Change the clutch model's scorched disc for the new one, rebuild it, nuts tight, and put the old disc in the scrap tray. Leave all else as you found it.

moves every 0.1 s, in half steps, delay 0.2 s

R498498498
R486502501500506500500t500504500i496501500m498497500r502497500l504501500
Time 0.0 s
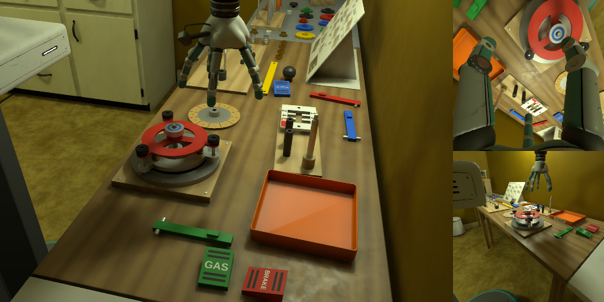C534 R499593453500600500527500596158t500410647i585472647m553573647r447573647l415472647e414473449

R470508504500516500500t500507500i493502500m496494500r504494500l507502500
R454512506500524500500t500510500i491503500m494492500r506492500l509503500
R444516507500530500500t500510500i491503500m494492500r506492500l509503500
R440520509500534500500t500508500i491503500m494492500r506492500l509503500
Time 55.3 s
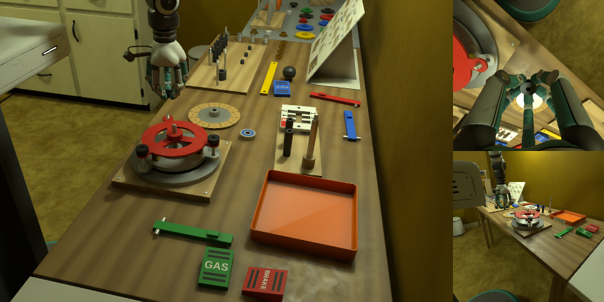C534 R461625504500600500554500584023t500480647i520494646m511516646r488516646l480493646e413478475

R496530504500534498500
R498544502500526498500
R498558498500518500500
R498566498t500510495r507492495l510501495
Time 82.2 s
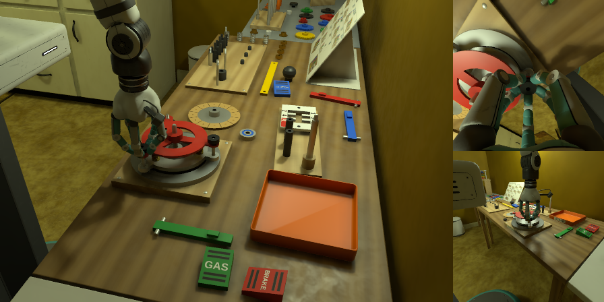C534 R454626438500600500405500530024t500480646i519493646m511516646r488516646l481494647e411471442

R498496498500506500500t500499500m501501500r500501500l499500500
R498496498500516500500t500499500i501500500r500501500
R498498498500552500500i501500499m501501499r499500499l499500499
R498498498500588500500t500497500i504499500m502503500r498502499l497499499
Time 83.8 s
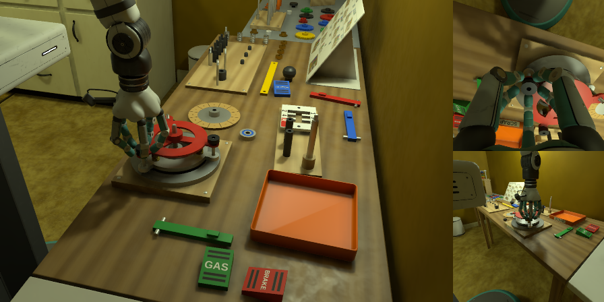C534 R454626438500600500590500544036t500474647i524492646m515521646r485521647l476492646e410471442

R498498500500604498500
R496498498500604498500
R496498498500604500500
R498498498502604500500
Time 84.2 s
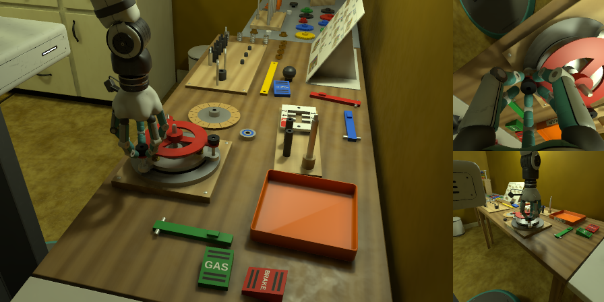C534 R454626438500600500591500458036t500474647i524492646m515521646r485521647l476492646e410471442

R498498498500602500500
R498498498500604500500
R498498500500604500500
R498500498500604500500
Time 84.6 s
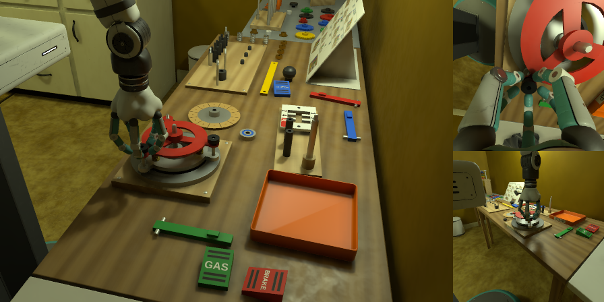C534 R454626438500600500543500410036t500474647i524492646m515521646r485521647l476492646e410471442

R498500498500604498500
R498498498500604498500
R496496498500602500500
R496498498500602500500
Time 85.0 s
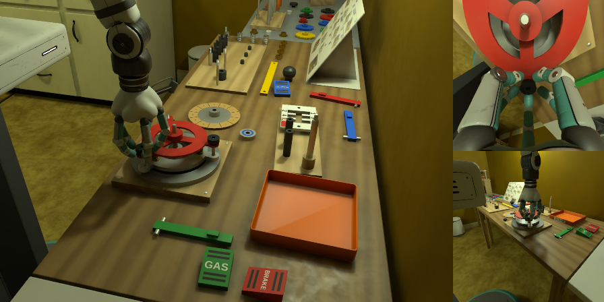C534 R454626438500600500465500406036t500474647i524492646m515521646r485521647l476492646e410471442

R498498500500604500500
R498498500500604500500
R498498498500602498500
R498498498500572498500
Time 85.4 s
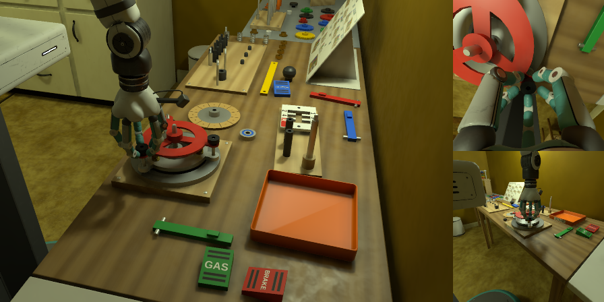C534 R454626438500600500405500468036t500474647i524492646m515521646r485521647l476492646e410471442

R496498498500530500500
hold
hold
hold
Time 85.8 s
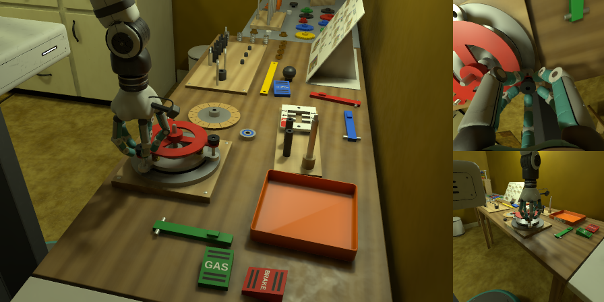C534 R454626438500600500400500490036t500474647i524492646m515521646r485521647l476492646e410471442

hold
R498500500
hold
R498500498
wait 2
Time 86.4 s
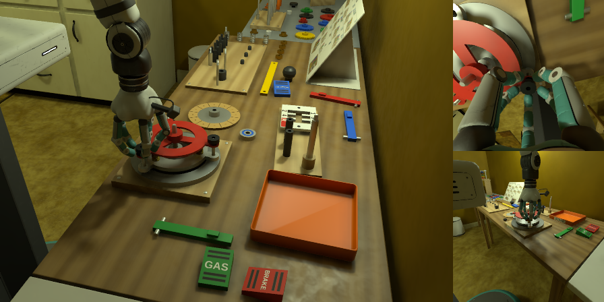C534 R454626438500600500400500490036t500474647i524492646m515521646r485521647l476492646e411471442

Rt500501500r501499500
R498498498500498500500t500505500i497501501m498497501r503496500l503501501
R498498498500496500500t500505500r503496500
R498498500500486500500t500506500i496502500m497496500r503495500l504502500
R496498500500450500500i494502500m497495500r503496500l506502500
R496498498500416500500t500503498i495502497m497495497r503496497l505502497
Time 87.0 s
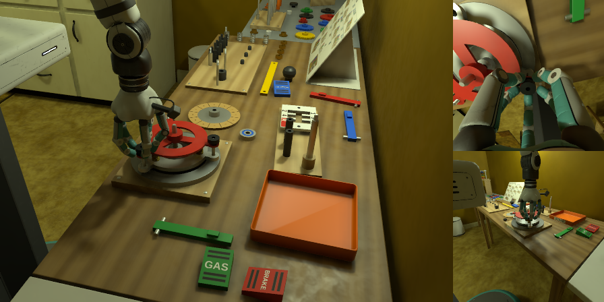C534 R454626438500600500401500487029t500478647i522493647m513519647r487518647l478492647e411471442

R496498498502400500500t500506496i491502495m495493495r506493495l508503495
R496498498502396500500t500508495i489503494m494492494r507492494l510503494
R498498498500396500500t500509495i488503494m493491494r508491494l511504494
R498496498500396500500t500510495i487503493m493490494r509490493l512504494
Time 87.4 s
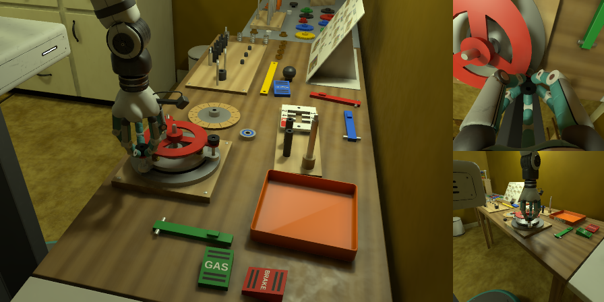C534 R454626438500600500428500431024t500480646i520494646m511516646r488515646l480494646e411471442

R496496498500396500500i486503493
R496496498500396500500
R496496500500396500500m492490494
R496496500500396500500l512503494
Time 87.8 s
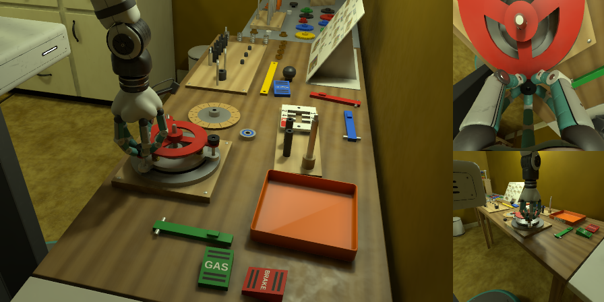C534 R454626438500600500509500400023t500480646i520494646m512515646r488515646l481494646e411471442

R496496498500396500500
R496496498500396500500
R496496498500396500500
R496496498500396500500
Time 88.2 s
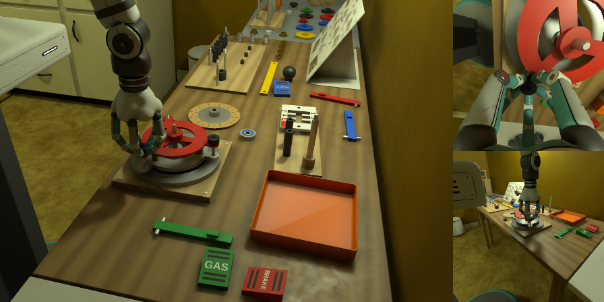C534 R454626438500600500570499429023t500480646i520494646m512516646r489515646l481494646e410471442

R496496498500396502500
R496496498500396502500
R496496498500396500500i486501493m491490493r510490493l512502494
R496496498500396500500
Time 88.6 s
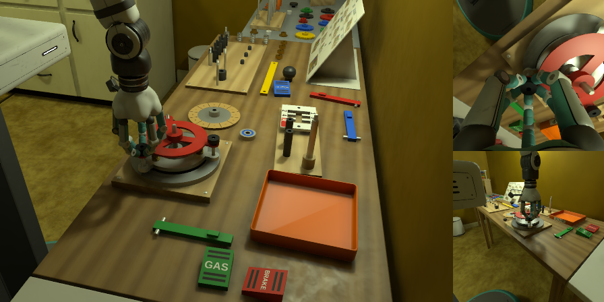C534 R454626438500600500600500501023t500480646i520495646m512516646r488515646l481494646e411471442

R496496498500396500500
R496496498500396500500
R496496498500396500500
R496496498500396500500
